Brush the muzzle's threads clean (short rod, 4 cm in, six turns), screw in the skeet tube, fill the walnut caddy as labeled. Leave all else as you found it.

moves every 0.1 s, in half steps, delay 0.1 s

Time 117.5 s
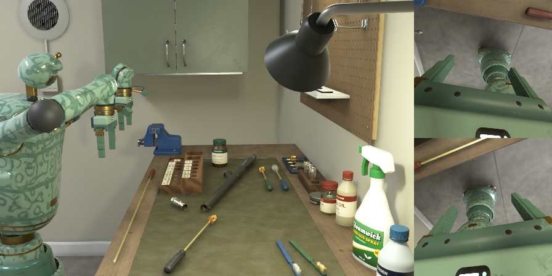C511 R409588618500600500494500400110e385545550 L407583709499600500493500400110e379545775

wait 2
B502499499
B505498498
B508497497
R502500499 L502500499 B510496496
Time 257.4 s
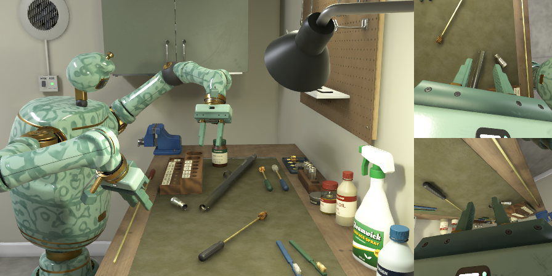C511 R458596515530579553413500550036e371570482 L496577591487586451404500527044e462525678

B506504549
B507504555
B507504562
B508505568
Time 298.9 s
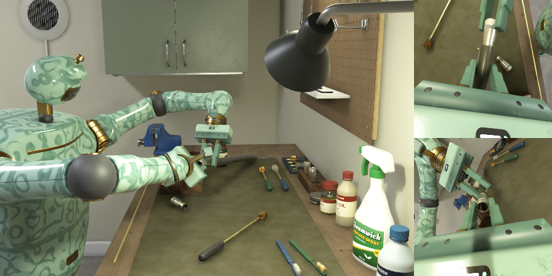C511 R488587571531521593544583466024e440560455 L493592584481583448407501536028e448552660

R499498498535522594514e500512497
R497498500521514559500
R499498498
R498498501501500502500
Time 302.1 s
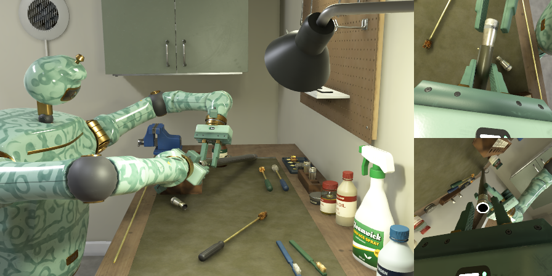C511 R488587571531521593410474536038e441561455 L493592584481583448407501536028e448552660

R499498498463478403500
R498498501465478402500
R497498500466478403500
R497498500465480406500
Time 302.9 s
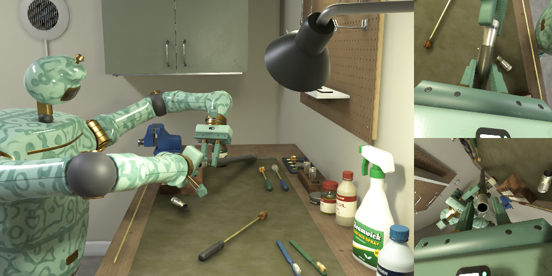C511 R488587571531521593471595488038e440558456 L493592584481583448407501536028e448552660

R498500501466478408500e500514497
R499500498466480408500
R499498498464480405500
R497498500464478405500
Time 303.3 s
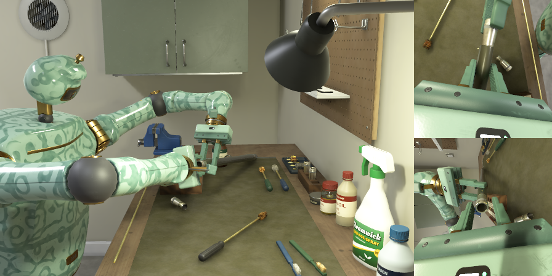C511 R488587571532521593542584467038e441562455 L493592584481583448407501536028e448551660

R496498501464478405500
R497498500464478405500
R499498498465480409500
R498498501479488441500
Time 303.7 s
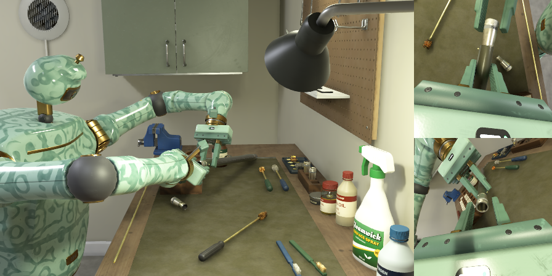C511 R488587571531521593589529463038e440561455 L493592584481583448407501536028e448551660

R498498501492496479500
hold
R497498500501500502463
hold
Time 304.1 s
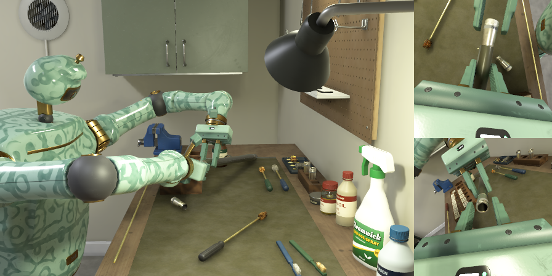C511 R488587571531521593590524464038e441561455 L493592584481583448407501536028e448551660

hold
R498498501
hold
hold
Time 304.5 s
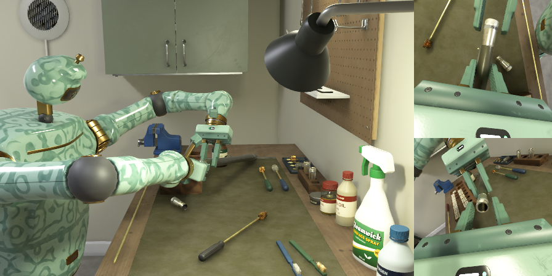C511 R488587571531521593590525464024e441561455 L493592584481583448407501536028e448551660

hold
hold
R499500498501500504500
R499500498513508538500
R497498500530518577500
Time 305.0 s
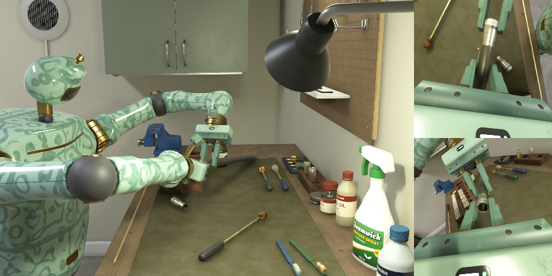C511 R488587571531521593589529464024e441561455 L493592584481583448407501536028e448551660

R497498500535522598500
R499498498538524601500
R499500498538524601500
R499500498538524601500e501538492
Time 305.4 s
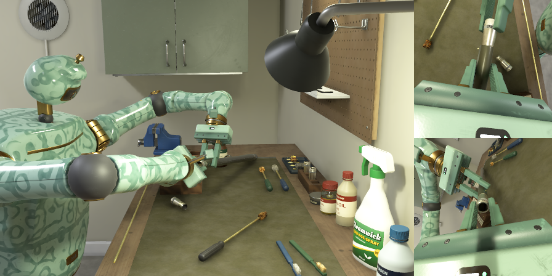C511 R487587572531521593537587468024e441562455 L493592584481583448407501536028e448551660

R499500498537524600500e502578489
R500502497537522600500 L498494501499506498500
R500502497538524601500e499564498
R499502498538524601500 L498492501
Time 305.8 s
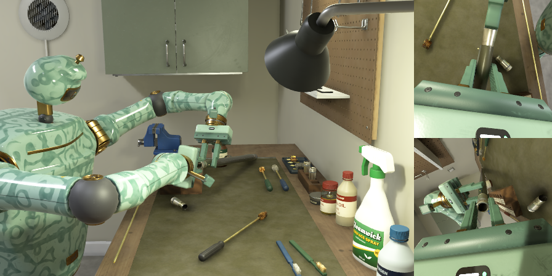C511 R488587572531521593461592492024e441576454 L493592584481583448407501536028e449552660

R499502498538524601500
R500502497538524601500e498538504
R499502498537524600500
R499502498537524600500
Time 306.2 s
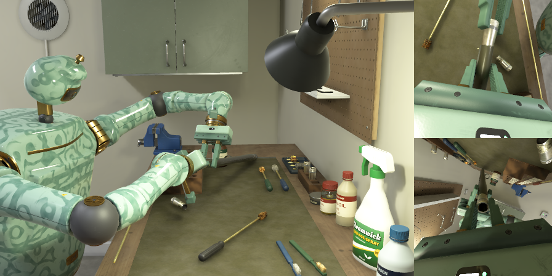C511 R488587572531521593409536522024e440585455 L493592584480583448407501536028e449552660

R499502498538524601500
R499502498538524601500
R499504498536524603500
R499504498535524601500
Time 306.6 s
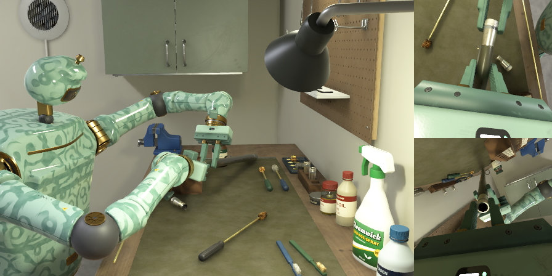C511 R488586572531520593423448537024e439594457 L493592584480583448407501536028e449552660

R499504498535526601500e492534513
R499504498536526603500
R499504498536524603500
R499504498536524603500
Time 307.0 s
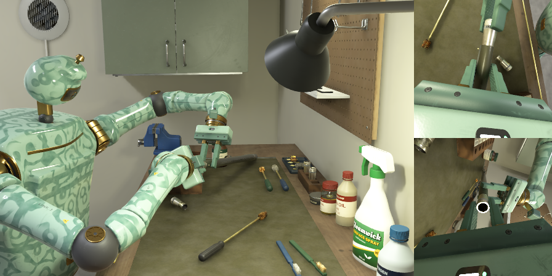C511 R488586572531520593490404524024e437602461 L493592584480583448407501536028e449552660

R499504498535524601500
R497504500535526601500
R497504500535524601500
R497504500536524603500e490530527
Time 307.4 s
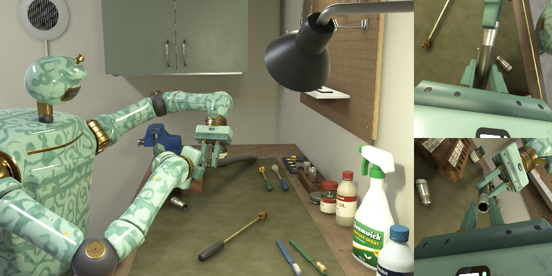C511 R488586571531520593550413502024e436609466 L493592583480583448407501537028e449552660

R499500498501500502500 L498496501
hold
hold
R497500500 L498494501500506500500
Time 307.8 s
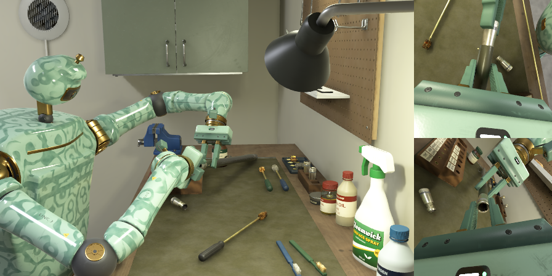C511 R488586571531520593551414502024e436609466 L493592583481583448407501536028e449552660

hold
hold
R497498500e502490493
Re503484488
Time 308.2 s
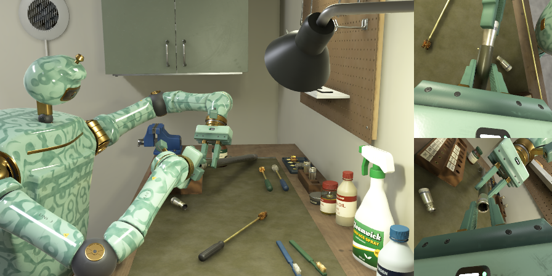C511 R488586571531520593550414502024e436608465 L493592584480583448407500537028e449552659

R499496498e500502503
L497494500
R499500498500500500514
R499502498497500500500
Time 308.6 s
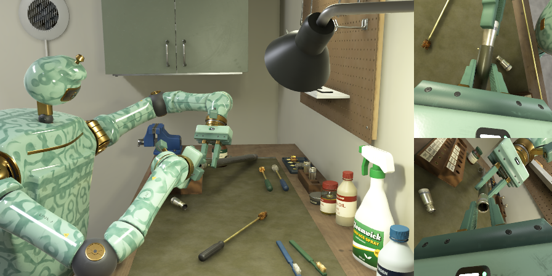C511 R488586572531520593550414502026e436609466 L493592584480583448407501537028e449552660

hold
hold
hold
hold
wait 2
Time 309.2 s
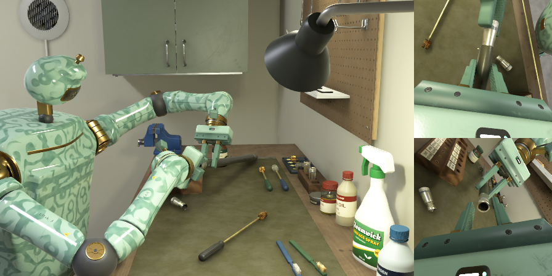C511 R488586571531521593550414503038e436608466 L493592584480583448407500537028e449552659

R498500497
hold
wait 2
Re503488490
R497496500e510458470
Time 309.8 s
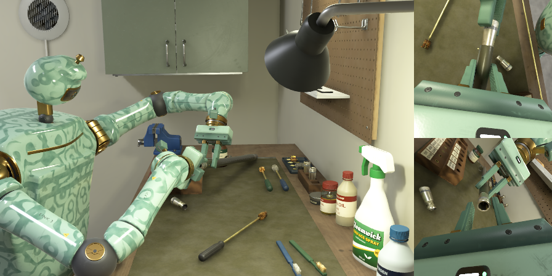C511 R488587571531521593550414503038e436607465 L493592584480583448407500537028e449552659

R497496500e516432458
Re515420456
R499498498e513416463
R499496498e511412472
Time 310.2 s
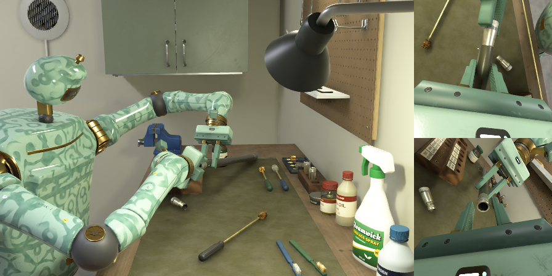C511 R488587571531521593550414503038e439591456 L493592584480583448407500537028e449552659

R497496500e507412480
R497496500502500499500e505410486
Re503408498
Re501414504
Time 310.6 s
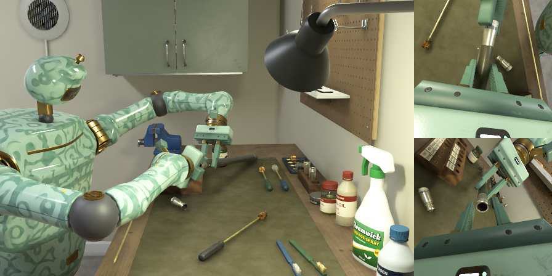C511 R488587571532521593550414502038e441572453 L493592584480583448407500537028e449552659

R497496500
hold
hold
hold
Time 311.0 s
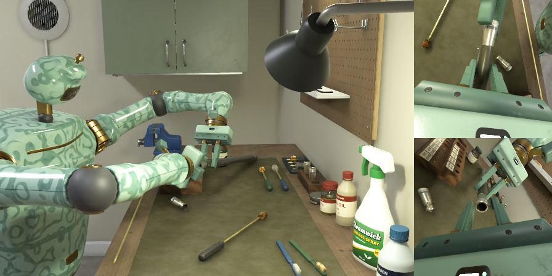C511 R488587571532521593550414502038e441566454 L493592584480583448407500537028e449551659

hold
R496500501
R496502498497498492500e500512497
R496502498483490458500e499526496
R499500498470482420500e500538497
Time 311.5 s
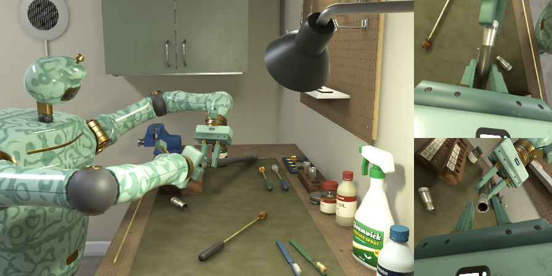C511 R488587571531521593545411505038e441569453 L493592584480583448407500537028e449552659

R497498500465478402500e500526500
R499500498462476399500e500510500
R499498498462476399500e500504500
R497500500461476397500e500504500
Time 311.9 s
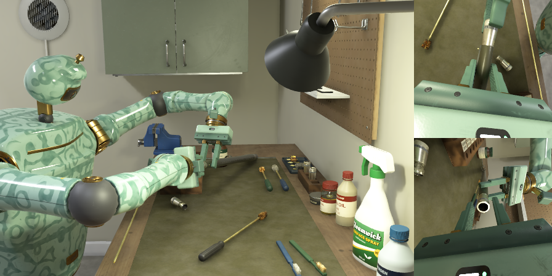C511 R488587571531521593463413532038e441572453 L493592584480583448407500537028e449551659

R497498500461476397500e500496500
R497498500463476396500e500496500
R497498500463476396500e500500500
R499498498462476399500e500500500
